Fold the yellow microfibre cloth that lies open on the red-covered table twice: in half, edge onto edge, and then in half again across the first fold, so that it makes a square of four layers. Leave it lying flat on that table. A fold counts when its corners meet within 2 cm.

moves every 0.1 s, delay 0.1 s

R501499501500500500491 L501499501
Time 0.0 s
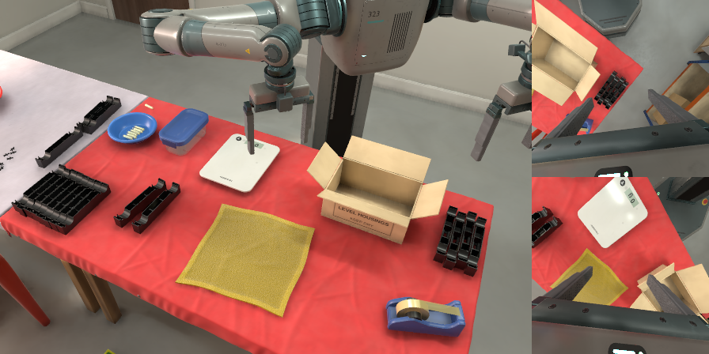C543 R508676462500600500595500531128e438623508 L633661438500600500595500531128e687613501

R500500494500502500500
R500502482500505501488
R500505467499509501500
R501508455499513502485
R501509447499515502500
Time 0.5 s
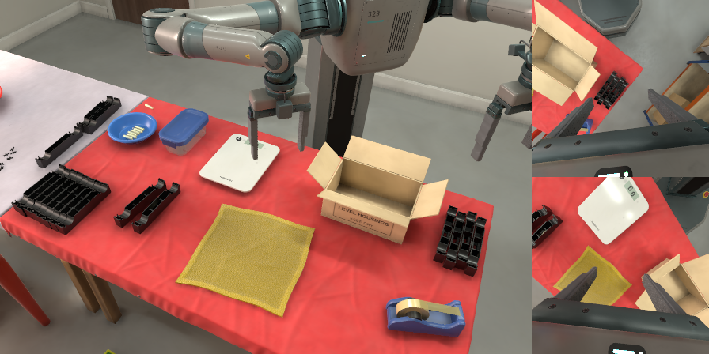C543 R508678455499600500597501525093e440621505 L633661438500600500595500531128e687613501

R501510442499516503486e527483467 L500499502
R501510440499517502500e529485466
R500511439499517503486e532485465
R500510438499518503500e535488464
R500511438499517503487e538491463
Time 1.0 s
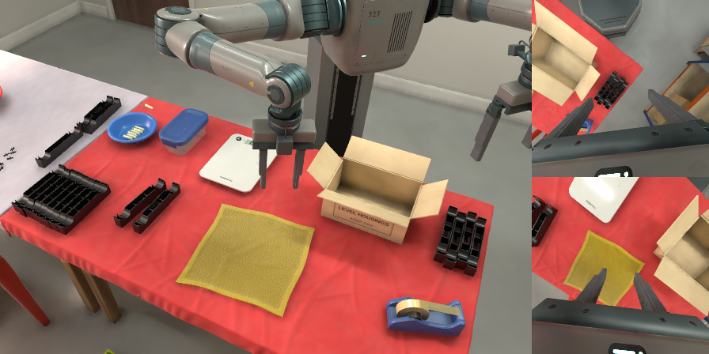C543 R508683430496600501600504501064e450615493 L633661438500600500595500531128e687613501

R501510439498517502500e540494463
R501510441498517502491
R501509446499515502500
R501508452499514502494
R501506459499511502500
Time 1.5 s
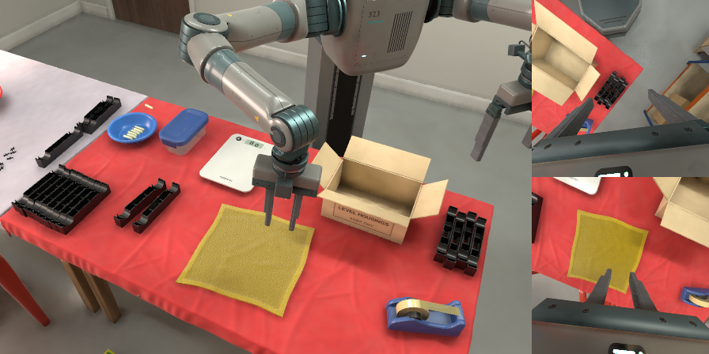C543 R508688403493600503597507476036e470613475 L633661438500600500595500531128e687613501

R500504466499510502500
R500502477
R500501488499504501500
hold
hold
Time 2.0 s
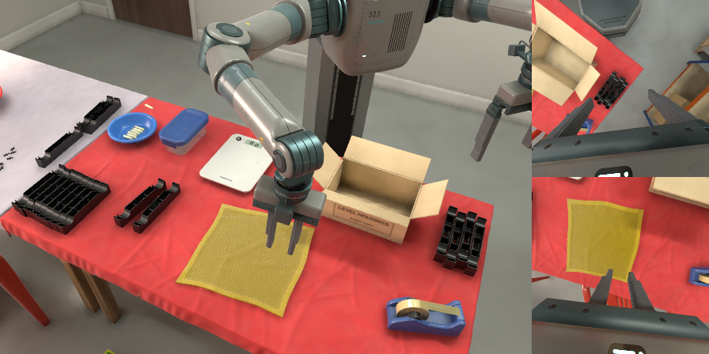C543 R508690394492600504594509467036e478615469 L633661438500600500595500531128e687613501

hold
hold
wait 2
R501497502
R501497503
hold
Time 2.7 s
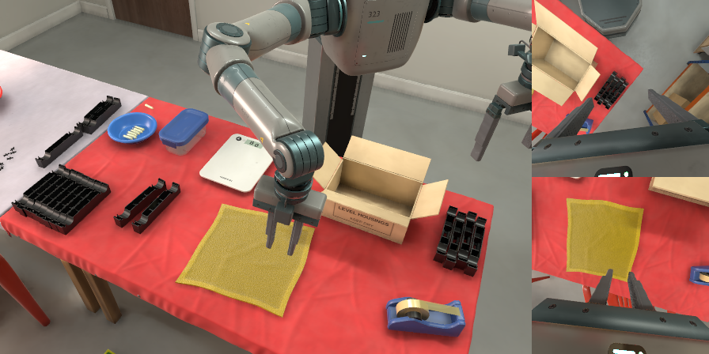C543 R508689394492600503594509466036e478615469 L633661438500600500595500531128e687613501

R501498502
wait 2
R502512498
R504527493e513512491
R506544487e520521486
R507552483e526526482
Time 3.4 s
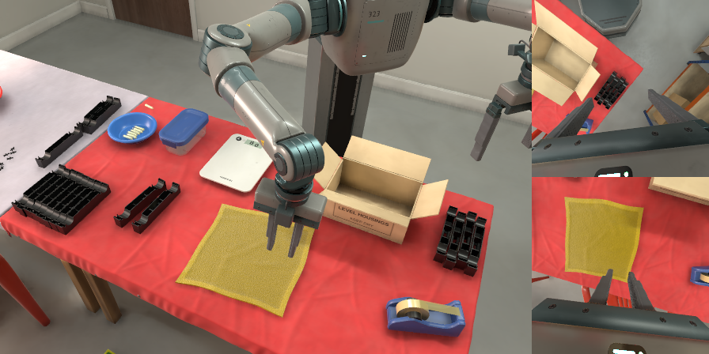C543 R508693393492600503594509466036e479616468 L633661439500600500595500531128e687613501

R507556483
R507554485
R506548488
R504540492
R503531495
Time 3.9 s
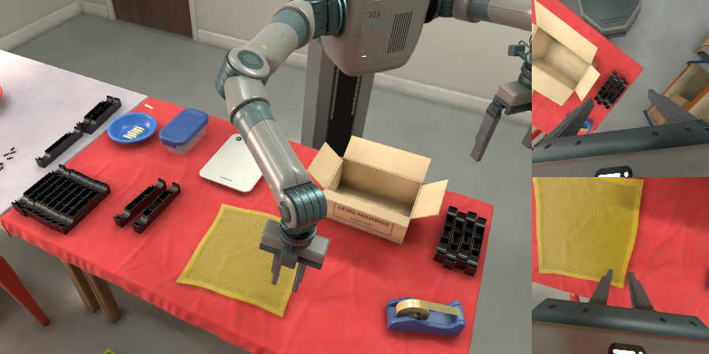C543 R511715386492600504594509467036e489628462 L633661438500600500595500531128e687613501

R501522498
R499513501
R497505502499500500495
R495501503
R494501503500500500493
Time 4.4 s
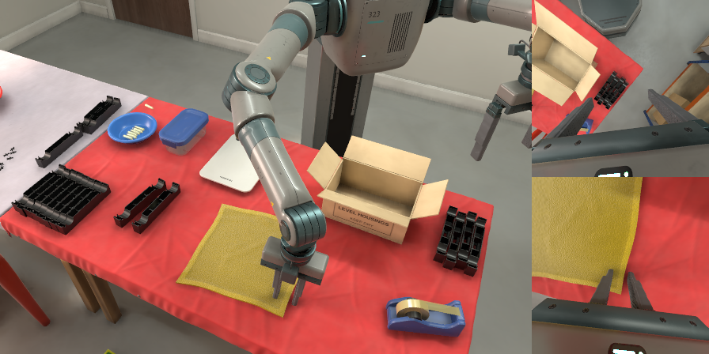C543 R511724384492600503594509467031e491633461 L633661439500600500595500531128e687613501

R493500504
R493500504500500500492
R494500504
R495500503500500501492 L501499501
R496500503500500501492
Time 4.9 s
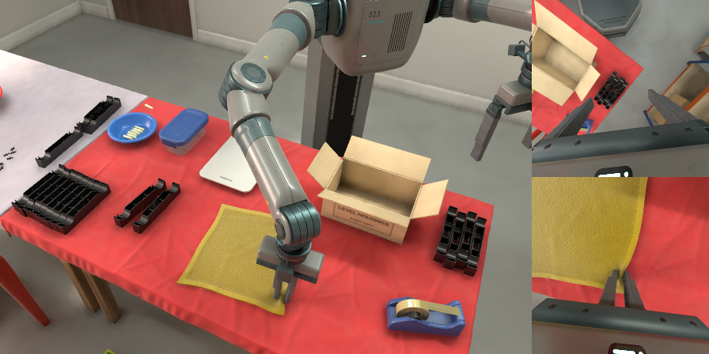C543 R509724385492600503594508467006e489633462 L633661438500600500595500531128e687613501

R497501503
R497500503
hold
hold
hold
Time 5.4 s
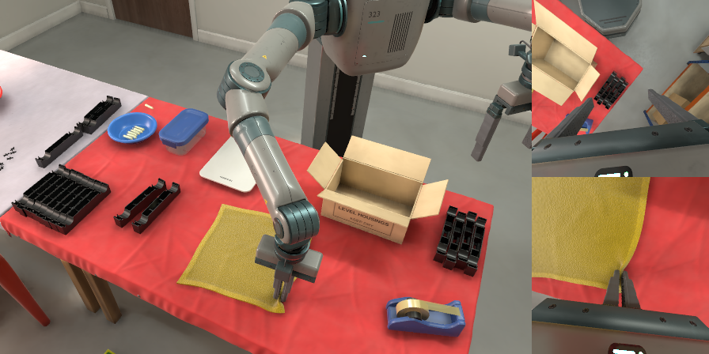C543 R509724385492600503594509467006e488633462 L633661438500600500595500531128e687613501

hold
R495490503499501498500e496496501
R490480504498501495500e485490507
R483467506497500492500e472484515
R477460509496500489500
R468457512496500488500
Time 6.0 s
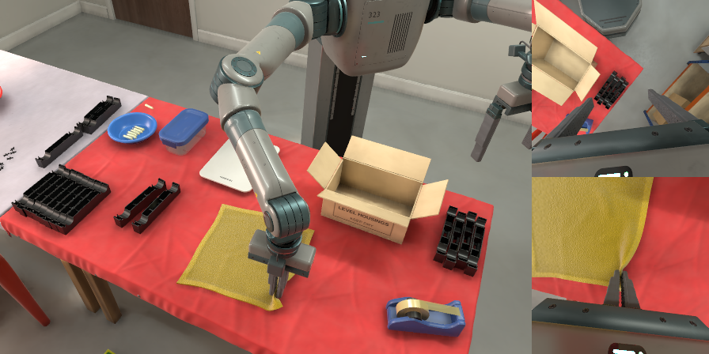C543 R505720386496600501594504466005e483630465 L633661438500600500595500531128e687613501

R460460514496500487500
R453466516496500487500 L500500501
R449473517495500487500
R446483518495500487500 L500499501
R444492519495500487500
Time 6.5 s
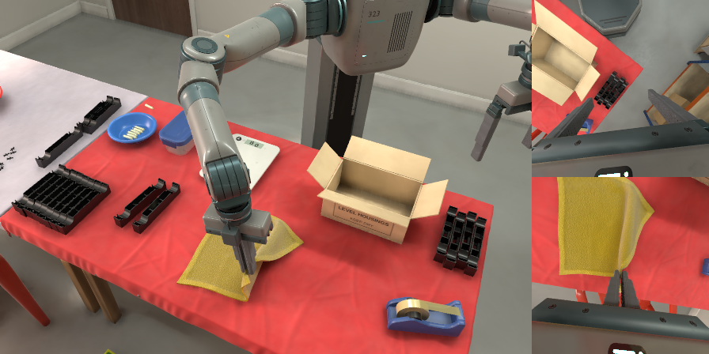C543 R489705391514599495593485466005e462627478 L633661438500600500595500531128e687613501

R445504519495500487500e471512527
R447512518495500487500
R453521516495500487500
R460526513496500488500
R469529511496500489500
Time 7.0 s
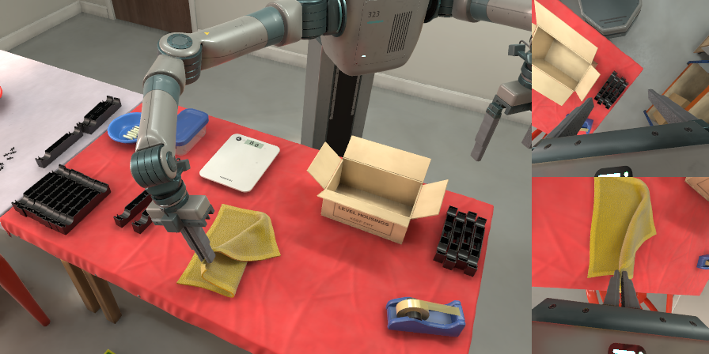C543 R464708399535593487587463469005e448634492 L633661438500600500595500531128e687613501

R477528508496500491500
R485525506497501493500
R491520505497501494500 L501499502
R496512503498500496500
hold
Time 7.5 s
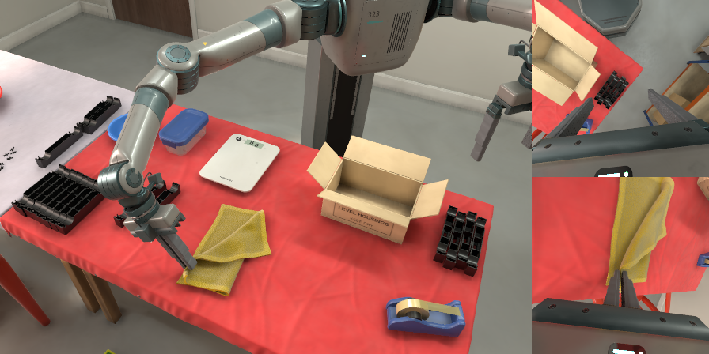C543 R456718401545588484582452470005e447639493 L633661438500600500595500531128e687613501

hold
hold
hold
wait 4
R499498502500500500514
R496498503500500500530
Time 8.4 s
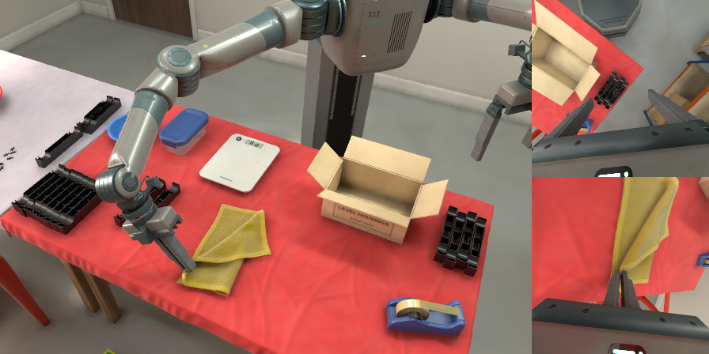C543 R456720402547587483582450471017e447641493 L633661438500600500595500531128e687613501

R493497504
R491495506
R492485508502503502500
R496475510504506505500
R507470511507510509500
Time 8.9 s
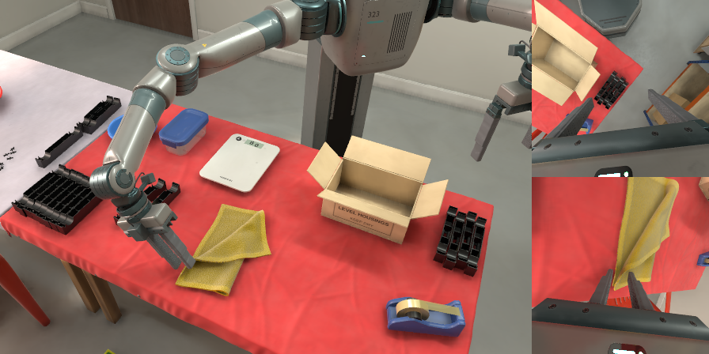C543 R452718403546587483582451469035e447640494 L633661438500600500595500531128e687613501

R519471513509513512500
R533475513510516514500
R543480514510517514500e497485506
R552485514510517514500e504485495
R557489515510517514500
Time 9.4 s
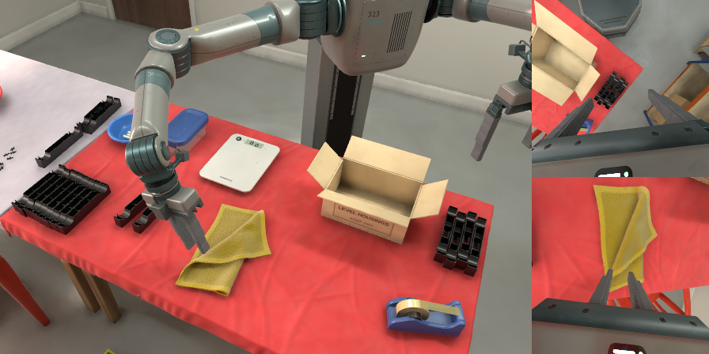C543 R465707409524596489579474445035e442632501 L633661438500600500595500531128e687613501

R561493515511517514500
R561495516511517514500
R557498514510516513500
R551500513509515512500e531487465
R542502512508513510500e531487467
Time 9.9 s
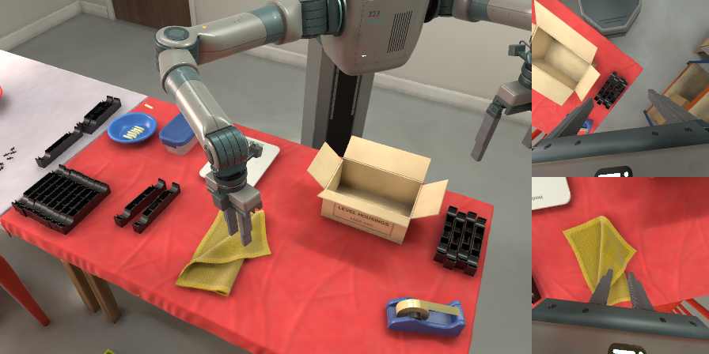C543 R489706414503600500567498425035e450627490 L633661438500600500595500531128e687613501

R534501510507511509500e529490471
R522500508505508506500
hold
hold
hold
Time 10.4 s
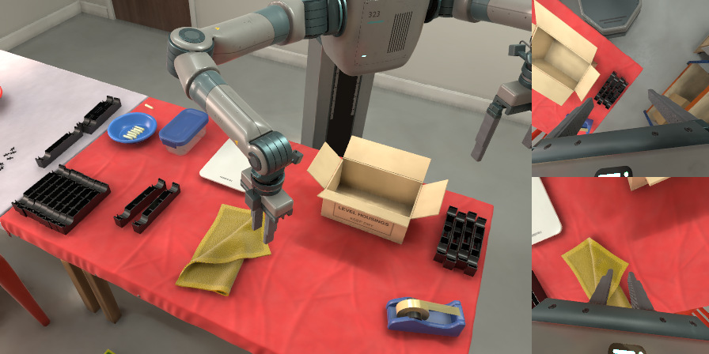C543 R498707417494600507558509419035e457624483 L633661438500600500595500531128e687613501

hold
hold
R499510499
R498521497
R496531496
R496533495500501500500
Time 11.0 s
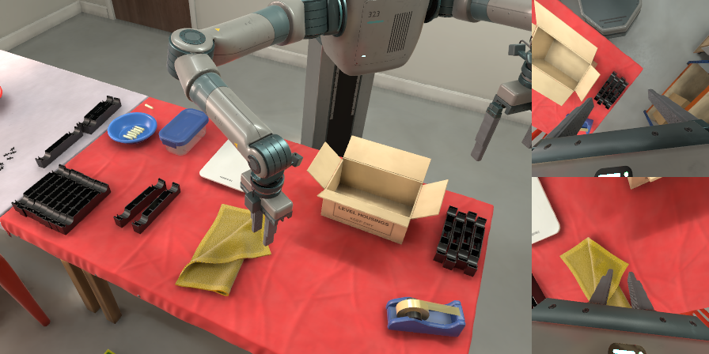C543 R498711416495600507558509419035e458626482 L633661438500600500595500531128e687613501

R497531497
R498527498
R499522500
R499516501e506504494
R499509502e504502496
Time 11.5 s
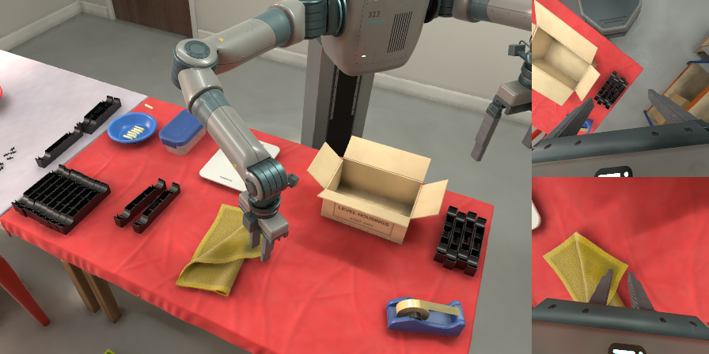C543 R497723414495600507557509418035e459630481 L633661438500600500595500531128e687613501

R498503503500500500496
R497502505
R497502506500500500492
R496501507
R496501508500500500492
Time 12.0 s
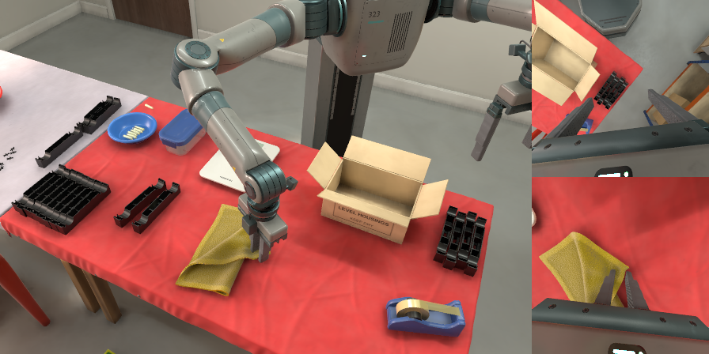C543 R496724415495600507557508418023e459630481 L633661438500600500595500531128e687613501

R496501507
R497501506500500500492
R497501505501500501493
R498501504500500500495
R498501504
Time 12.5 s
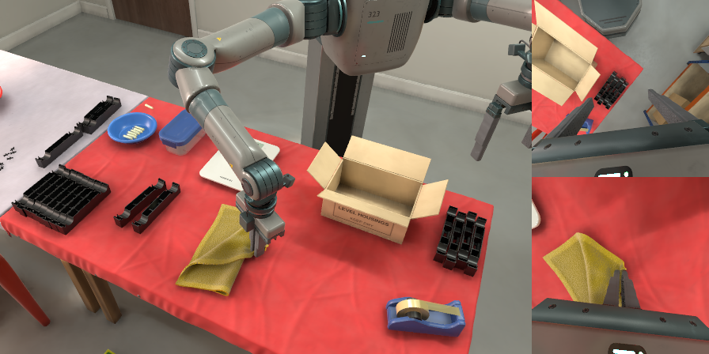C543 R495724417495600507557509418006e457631482 L633661438500600500595500531128e687613501

hold
hold
hold
hold
hold
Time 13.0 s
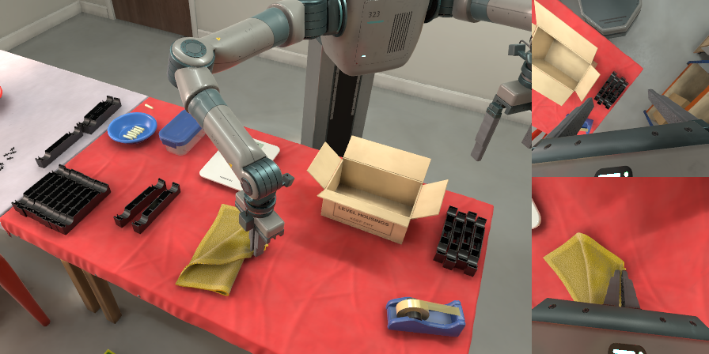C543 R495724417495600507557508418004e457631483 L633661438500600500595500531128e687613501

hold
R497491505498498499500
R494480509496497496500
R489467515493495494500
R485459521491494492500
R479459529489493490500
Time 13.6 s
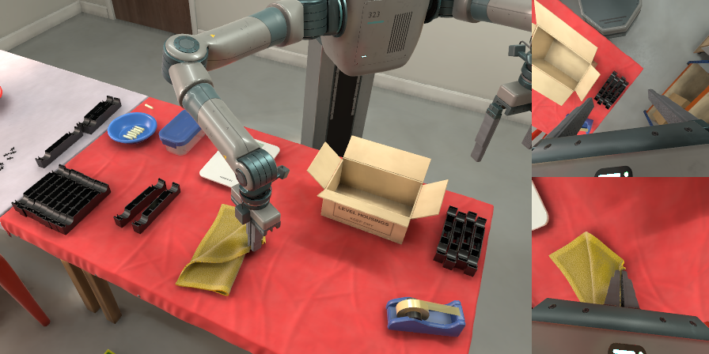C543 R492718420499600501560501420004e448630493 L633661438500600500595500531128e687613501

R473464537488493489500
R468477542488493488500
R466490545488492488500
R468505542488492488500
R473516537488493489500e478527571
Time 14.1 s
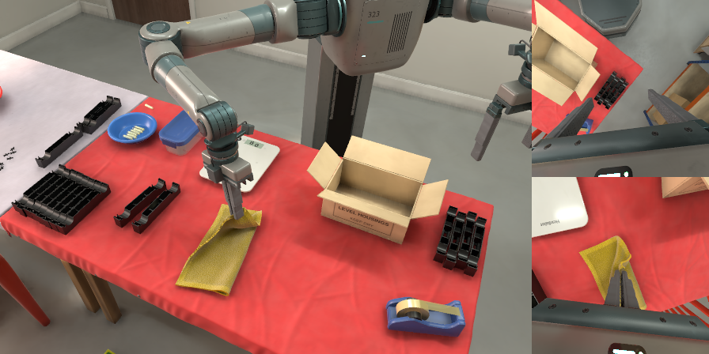C543 R481707434514598486566480428004e432636518 L633661439500600500595500531128e687613501

R479524529490494491500e486523556
R485527521491494492500
R491526514493495494500
R494522510494497495500
R497513506496498497500
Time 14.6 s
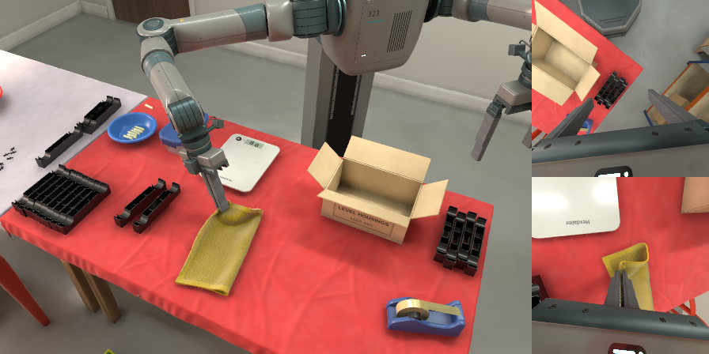C543 R472716445529592475569462438004e426645542 L633661438500600500595500531128e687613501

hold
hold
hold
hold
R498499503500500500515
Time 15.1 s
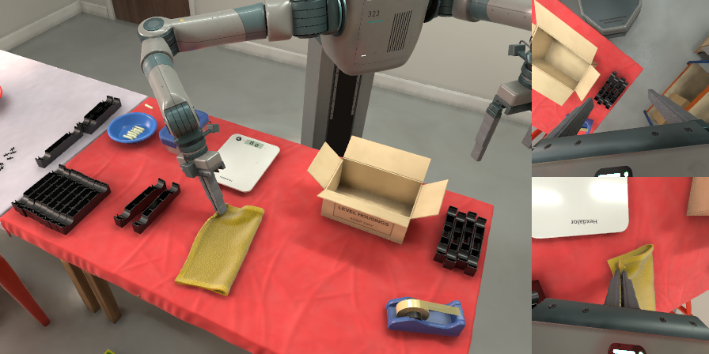C543 R472720446531591472569458441004e425646546 L633661438500600500595500531128e687613501

R496499505500500500532
R494498507
R493495508500499500500
R492487509499495501500
R492478510499488504500
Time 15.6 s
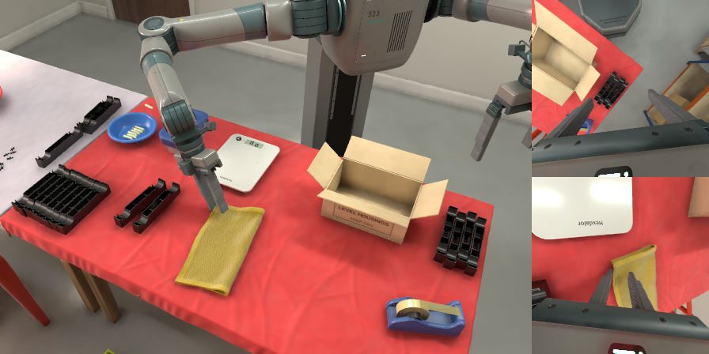C543 R469719448532591473569458441036e425647548 L633661438500600500595500531128e687613501

R495474509498479508500e500500498
R499475508497470511500e501497489
R503479505497465513500e501495484
R505481504497462513500e502492479
R508484503497462513500e503491476
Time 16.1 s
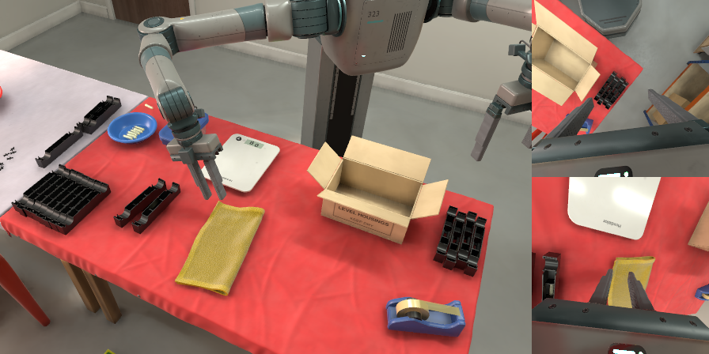C543 R468710451528594480590467472036e425646547 L633661438500600500595500531128e687613501

R510485502497462513503e503491477
R512488501496462514500
R514489500496462514500
R515491499496462514500
R516493499497462514500
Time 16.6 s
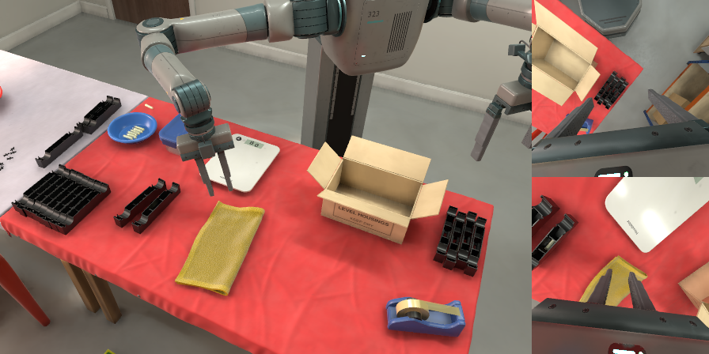C543 R472705451518598488595486526039e426643538 L633661438500600500595500531128e687613501

R516495499497462514500
R516497499496462513500
R515498499496462513500
R514499499496463513500
R513500500496463514500
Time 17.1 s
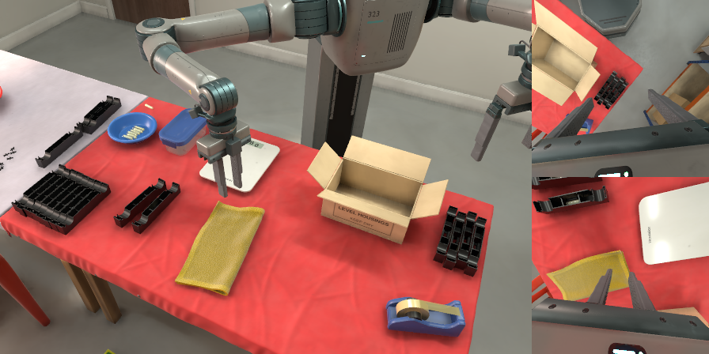C543 R479704450503599489564507577039e429638528 L633661438500600500595500531128e687613501

R512502501497464513500
R508501501498474509500
hold
hold
hold
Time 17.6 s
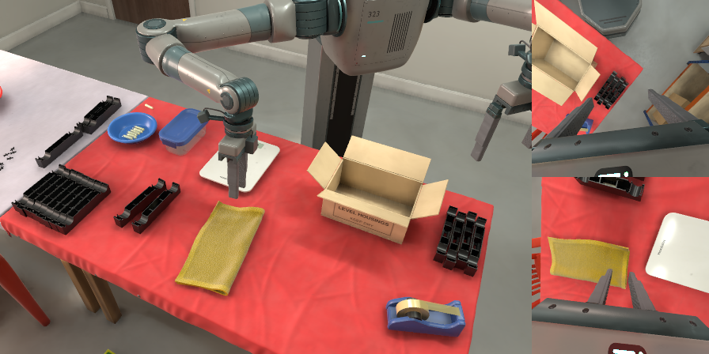C543 R482705450495599486533515593039e430637524 L633661438500600500595500531128e687613501

hold
R499510502
R499522503
R498533504
R498536503
R498535503
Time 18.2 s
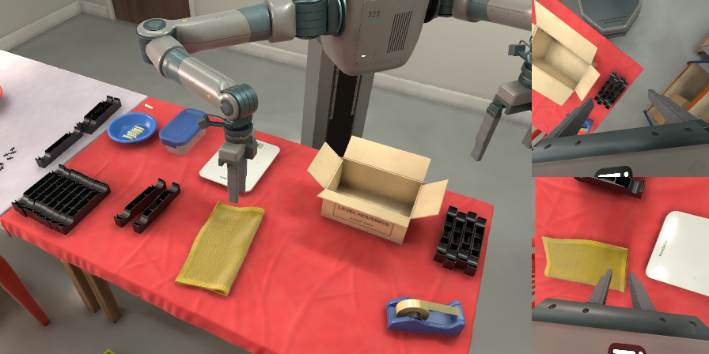C543 R482711450495599486533515593039e430638524 L633661438500600500595500531128e687613501

R499530503
R500523502
R500517501499500500500
R499510499498500501500
R499504497496500502497
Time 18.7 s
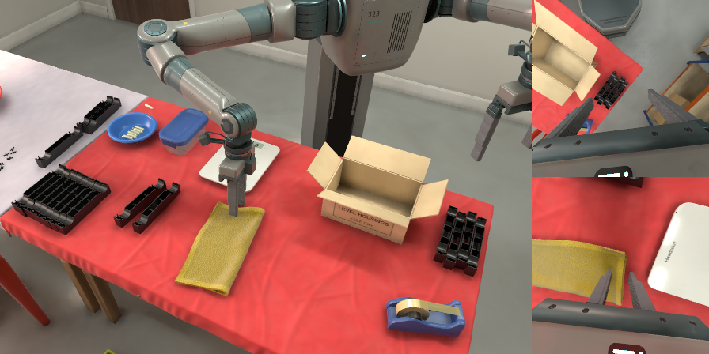C543 R481723451495599486534515593039e430638524 L633661438500600500595500531128e687613501

R498503495494500503500
R497503493491500503488
R496503491488500504500
R497502492486500505490
R496503491487500504500
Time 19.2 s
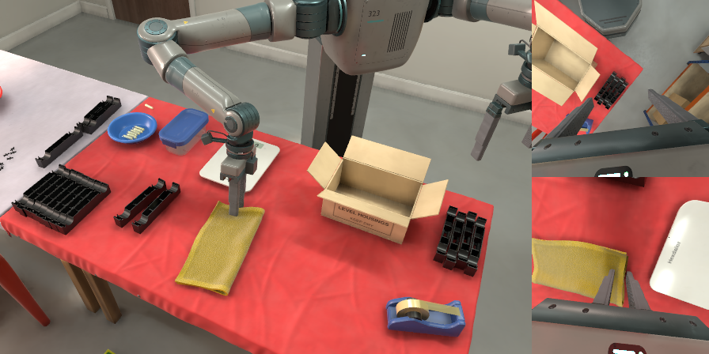C543 R480724449491597476533526591017e429639526 L633661439500600500595500531128e687613501

R498502494491500503491
R498502493494500502491
R499501496497500501497
hold
R499501498
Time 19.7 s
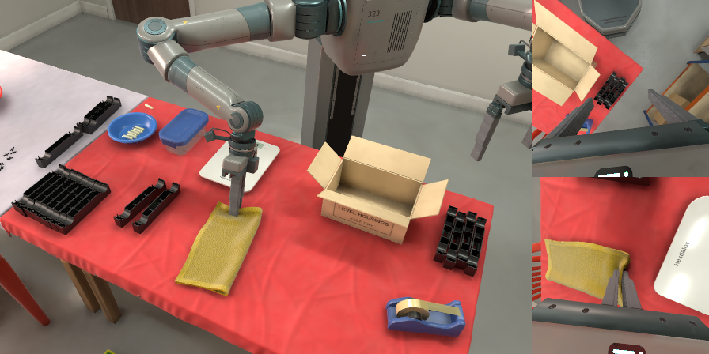C543 R480724448488594467532535588006e429639527 L633661438500600500595500531128e687613501

hold
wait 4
R498490495502500499500
R497478489504499499500
R494465481507499498507
R492457474509499497500
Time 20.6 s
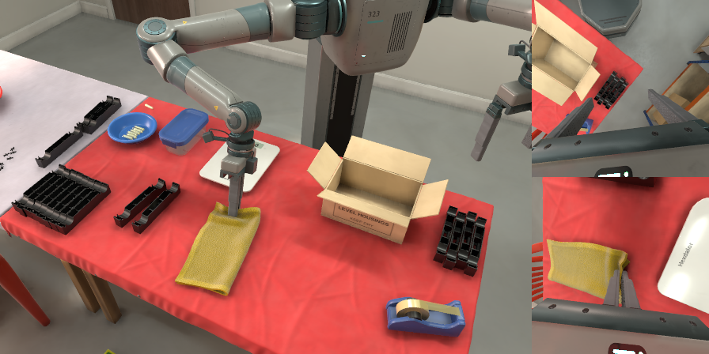C543 R479722446489594469532533589006e429639527 L633661438500600500595500531128e687613501

R488456463511499496500
R485460455511499496500
R483469447511499496500
R481478443511500497500
R480489442511500497500
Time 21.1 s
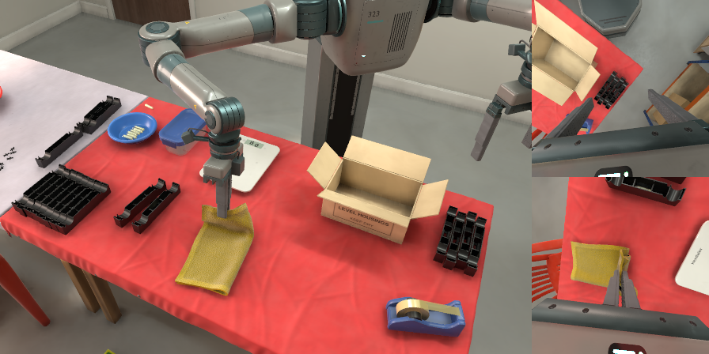C543 R473705427495599485532515594006e436634510 L633661438500600500595500531128e687613501

R480499442511500497500e541490438
R482511447510499497500e545494438
R484520453509499498500
R486526462508499498500
R488529470508500499500
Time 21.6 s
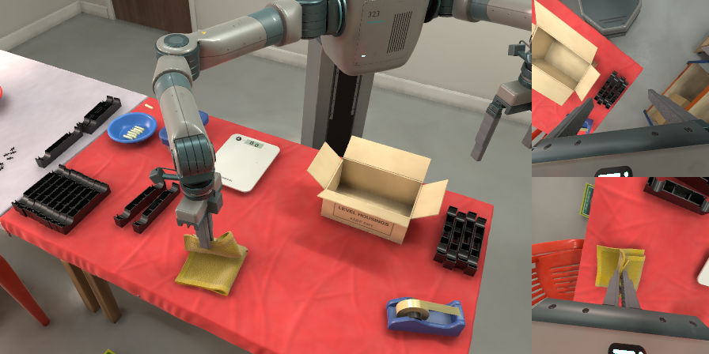C543 R466706406501600501532499595006e450632490 L633661438500600500595500531128e687613501

R491529479507500499500
R494526487506500499500
R497519493
hold
hold
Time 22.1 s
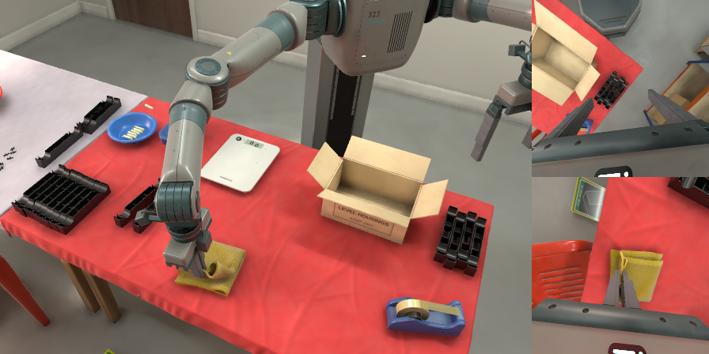C543 R462718397504599511531488594006e467638474 L633661438500600500595500531128e687613501

hold
hold
hold
hold
R500498500501500500516
R499498497500500500534
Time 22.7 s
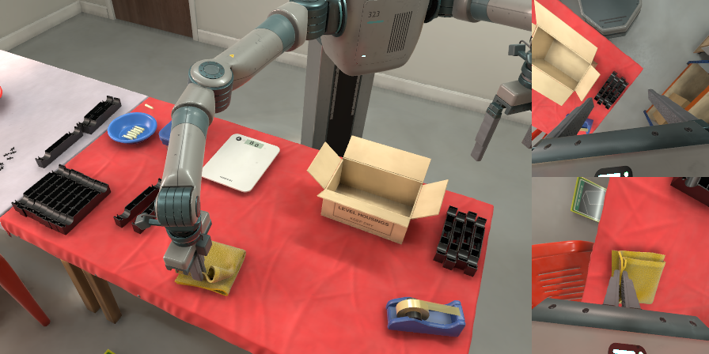C543 R462719396504599511531488594006e468639473 L633661438500600500595500531128e687613501

R498497494499500501500
R497495491498499501500
R497485489496500502500
R498474488495500502500
R501462490
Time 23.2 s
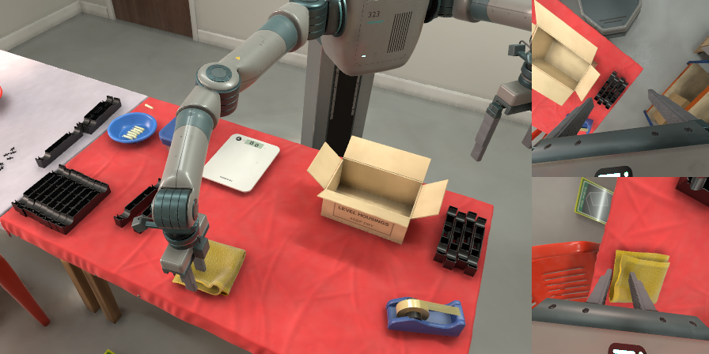C543 R460715391502600508531491595040e472638470 L633661438500600500595500531128e687613501

R505456494497501501500
R511458500497501501500
R515464506497502501500e484479513
R517475510496502501500
R518485511495502501500
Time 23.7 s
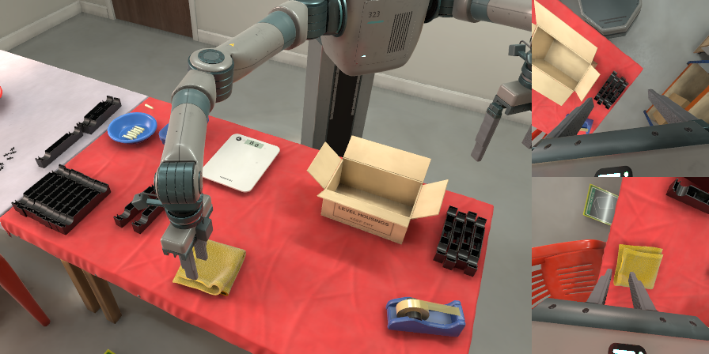C543 R464701390501600504533496594040e469631473 L633661438500600500595500531128e687613501

R514494509
hold
hold
R501498502
hold
hold
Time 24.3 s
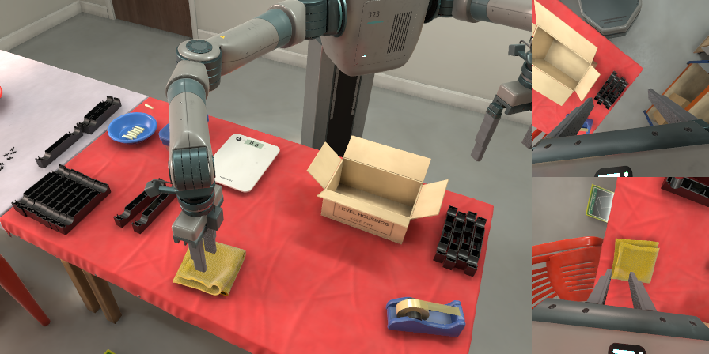C543 R468699393500600500534500594040e462628478 L633661438500600500595500531128e687613501

hold
R505510500500500500495
R510522498500500500490
R515535496
R517539495
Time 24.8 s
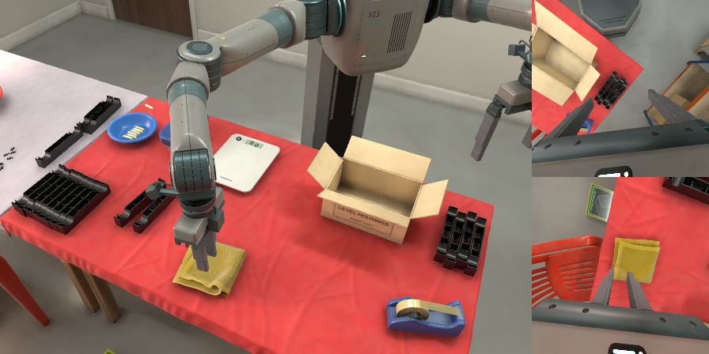C543 R469703392500600500534500594030e464631477 L633661438500600500595500531128e687613501

R517539496
R516535497
R513529498
R511522498e512509491
R507516499
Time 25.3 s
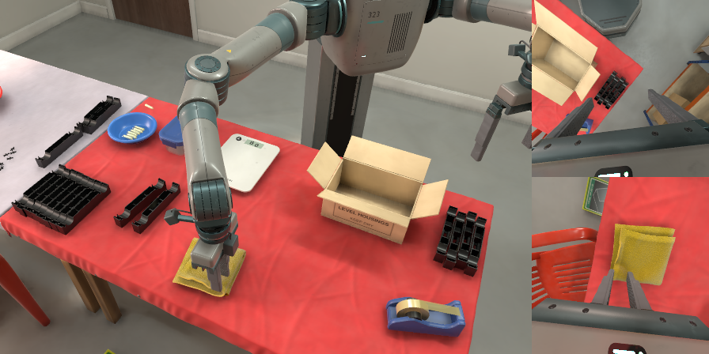C543 R475718390500600501534499594030e467637474 L633661438500600500595500531128e687613501

R503511500
hold
hold
hold
hold
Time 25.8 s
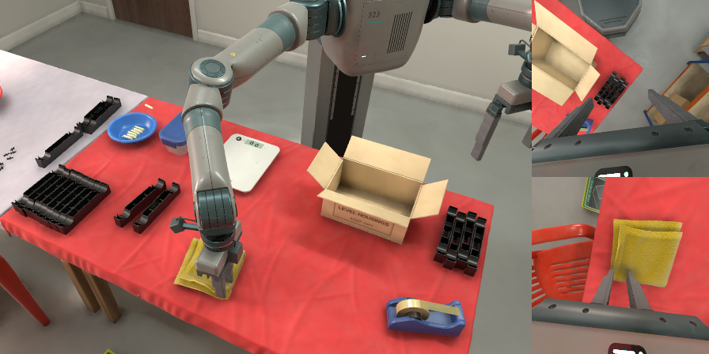C543 R477722389500600500534500594030e469638473 L633661439500600500595500531128e687613501

R501490503
R501476504499500500522
R502461507
R503451511499500500540
R504446514500500500534
R505447515500500500536e491478508
